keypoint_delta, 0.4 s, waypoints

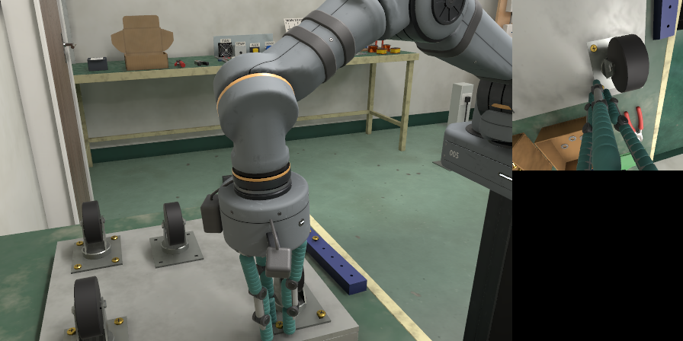R 16 390 469, 7 100 7, 65 -10 76, 20. Base. Camera 1215, -1 36 93, 100 2 0

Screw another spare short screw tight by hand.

R516500495512500502453501511 B500500500
